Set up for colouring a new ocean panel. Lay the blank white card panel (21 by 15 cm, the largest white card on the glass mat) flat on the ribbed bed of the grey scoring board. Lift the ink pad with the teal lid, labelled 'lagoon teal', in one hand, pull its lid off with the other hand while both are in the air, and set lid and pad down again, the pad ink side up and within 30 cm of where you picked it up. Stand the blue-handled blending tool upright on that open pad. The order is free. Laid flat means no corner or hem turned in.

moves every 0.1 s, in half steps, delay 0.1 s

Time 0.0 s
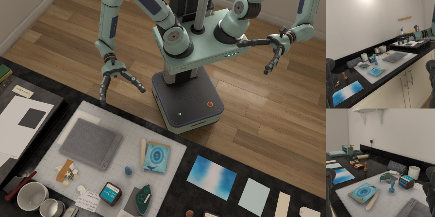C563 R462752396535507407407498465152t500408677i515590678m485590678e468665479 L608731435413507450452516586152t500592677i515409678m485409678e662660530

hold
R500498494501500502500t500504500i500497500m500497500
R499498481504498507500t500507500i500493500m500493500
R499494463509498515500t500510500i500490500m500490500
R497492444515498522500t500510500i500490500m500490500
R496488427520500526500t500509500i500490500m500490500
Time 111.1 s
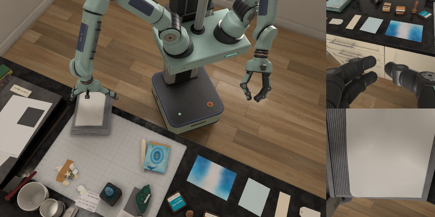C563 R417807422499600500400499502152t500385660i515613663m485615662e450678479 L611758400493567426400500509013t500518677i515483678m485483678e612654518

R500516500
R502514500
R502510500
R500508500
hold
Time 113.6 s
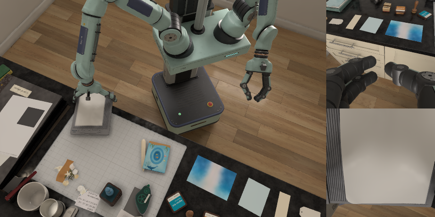C563 R416811422498600500400498502152t500393666i515605669m485605668e448680478 L611758400493567426400500509013t500518677i515483678m485483678e612654518

R500488500
R500486500
R500486500
R500490500
R500492500
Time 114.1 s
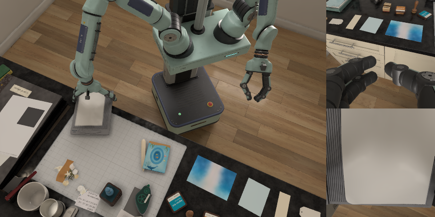C563 R416808422499600500400499502152t500393666i515605669m485605668e449679479 L611758400493567426400500509013t500518677i515483678m485483678e612654518

hold
hold
hold
R505498495
R513498491500498500500
R521498481500494500500
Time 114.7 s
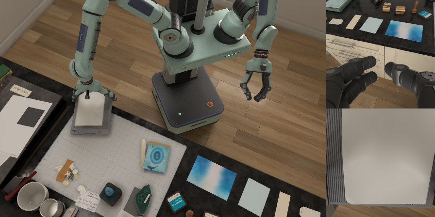C563 R417807422499600500400499502152t500393666i515605669m485605668e450678479 L611758400493567426400500509013t500518677i515483678m485483678e612654518

R527498474500490500500i500489505
R523500466500486500500
R516500461498484500500
R507500456498482500500
R499498454500480500500
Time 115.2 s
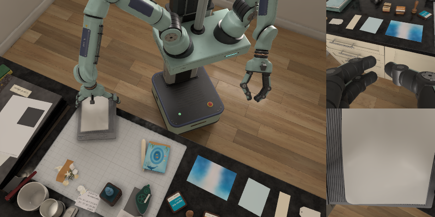C563 R422807414499600500400499492152t500393666i515605669m485605668e449680476 L611758400493567426400500509013t500518677i515483678m485483678e612654518

R497498456500478500500
R492498459500478500500
R489498462498476501500
R484498465498476501500
R483500467500476500500
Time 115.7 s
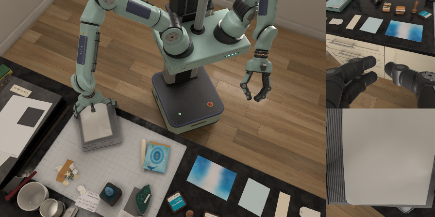C563 R420807403499600500404499472152t500393666i515605669m485605668e444686471 L611758400493567426400500509013t500518677i515483678m485483678e612654518

R482500467500476500500
R481500469500476500500
R481498469498476500500
R481498469498474501500
R481500469500474502500
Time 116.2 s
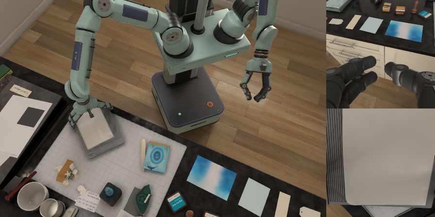C563 R415807394499600499413499451152t500393666i515605669m485605668e439694468 L611758400493567426400500509013t500518677i515483678m485483678e612654518

R483500467500476500500
R483498467500476500500
R483498469500476500500
R483498467498474500500
R483498467498474501500
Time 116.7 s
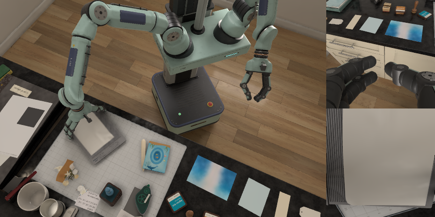C563 R410807385499600500426499432152t500393666i515605669m485605668e435702463 L611758400493567426400500509013t500518677i515483678m485483678e612654518

R483500469500476502500
R483498467500476500500
R483498469500476500500
R486500472500478502500
R490500475500480502500e491534485
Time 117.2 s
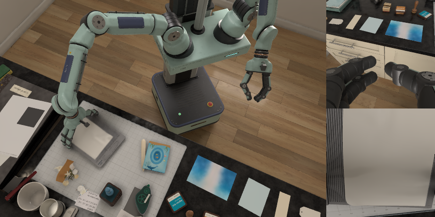C563 R406807376500600499444499417152t500393666i515605669m485605668e432711458 L611758399493567426400500509013t500518677i515483678m485483678e612654518

R493498480500482500500e488536489
R492500484498484500500e490528491
R495502488498490500500e496516493
R500504494500496500500e497512495
R500504498500498502500i500490505m500488506
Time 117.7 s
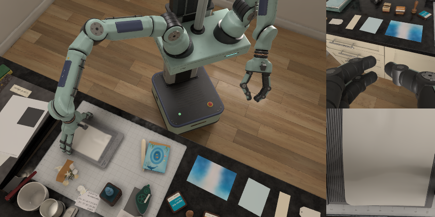C563 R403808371500600499457499410152t500393666i515605669m485605668e430719455 L611758400493567426400500509013t500518677i515483678m485483678e612653518

hold
hold
hold
R500500500
hold
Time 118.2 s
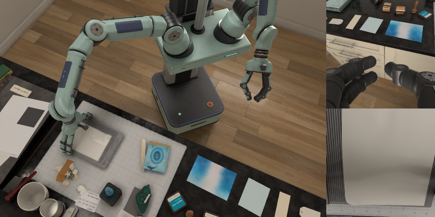C563 R403809371499600499458498409152t500393666i515605669m485605669e430719455 L611758400493567426400500509013t500518677i515483678m485483678e612653518

hold
hold
R502500500
R502502500
R500502500
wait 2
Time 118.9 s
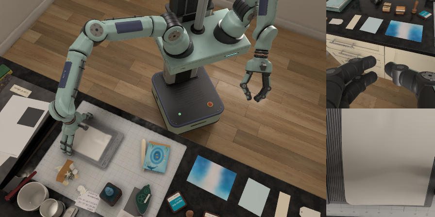C563 R403809371499600499458499409152t500393666i515605669m485605669e430720454 L611758400493567426400500509013t500518677i515483678m485483678e612653518

R500500500500500500500t500507504i500495502m500494503
Rt500501500i500500501m500500501
Rt500499500i500501500m500501500
Rt500499499i500500499m500500499
Rt500499499i500500499m500500499
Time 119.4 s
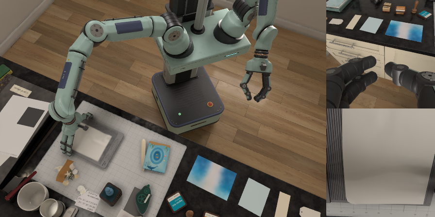C563 R403809371499600499458499409152t500392666i515606669m485606668e430720454 L611758400493567426400500509013t500518677i515483678m485483678e612653518

Rt500499498i500501498m500501498
Rt500494495i500506496m500506496
Rt500493495i500508495m500507496
Rt500495496m500506496
Rt500499499
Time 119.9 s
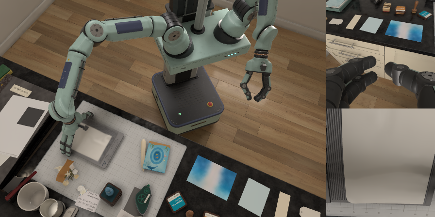C563 R403809371499600499458499409152t500386660i515612664m485612664e430720454 L611758400493567426400500509013t500518677i515483678m485483678e612653518

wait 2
Rt500499500
R500496500
R502488500
R502474500e498498508
R500460500t500501500e498496508
R500446500e505484505
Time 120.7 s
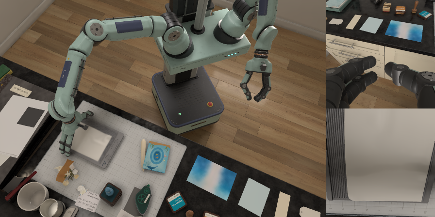C563 R403806371499600499458499409152t500384660i515614663m485613663e430719455 L611758400493567426400500509013t500518677i515483678m485483678e612653518

R500442500
R500450500
R500466500
hold
R500498500
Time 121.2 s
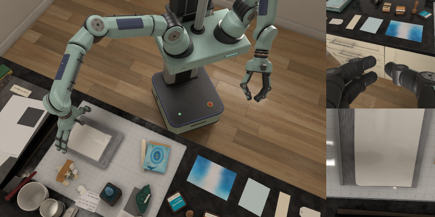C563 R403794371499600499458498409152t500385660i515614663m485613663e432714456 L611758400493567426400500509013t500518677i515483678m485483678e612654518

hold
hold
R502500500500506500500t500501502i500498501m500496503
R504498501500512500500t500505505i500494504m500493506
R508496502500522500500t500508507i500491506m500489508
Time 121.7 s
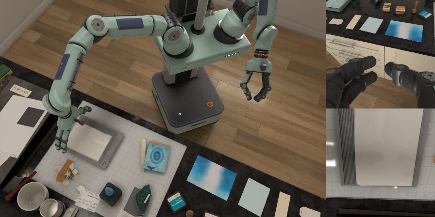C563 R404794371499600499455499411152t500386661i515613663m485611664e432714455 L611758400493567426400500509013t500518677i515483678m485483678e612654518

R512496501500530500500t500510508i500490507m500488508
R514498501500536500500t500511508i500490507m500488508
R514498501500538500500t500511508i500490507m500488507
R512496503500538500500t500512507i500489507m500489506
R514496503500536498500t500512505i500488506m500495503e503492505
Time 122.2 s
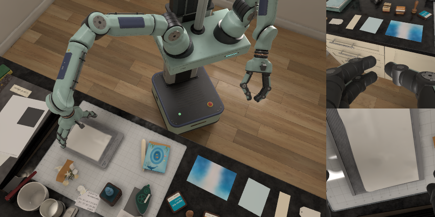C563 R407793371499600499430499428152t500401673i515599673m485594676e434710455 L611758400493567426400500509013t500518677i515483678m485483678e612654518

R514498503500536498500t500505502i500493503m500496501e496500507
R512498503500538500500t500500501i500495501m500496500e501494504
R514496501500538500500i500496500
R514496501500536500500t500502500i500497500
R514498501500536500500t500502501i500498501m500499501
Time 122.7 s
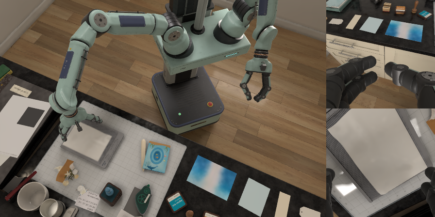C563 R410792372499600499410499457152t500407677i515587678m485587678e435707456 L611758400493567426400500509013t500518677i515483678m485483678e612654518

R514502503500536498500t500508503i500494502m500494502e503494503
R514502501500538498500t500502500i500500501m500500501e499500506
R516506504500538500500t500503501i500497501m500498501e499496504
R516506502500536500500t500508503i500493502m500493502
R516506502500536500500t500516505i500486503m500486503
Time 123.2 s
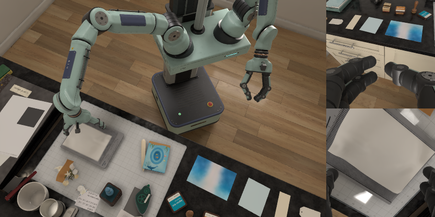C563 R414793373499600500401499490149t500413678i515584679m485584679e436705457 L611758400493567426400500509013t500518677i515483678m485483678e612654518

R516506502500536500500t500516504i500488503m500487503
R516506504500536500500m500493502e503494503
R516504502500536498500t500486494i500513496m500513496e497502505
R516506502500534498500e500500502
R510504500500526500500
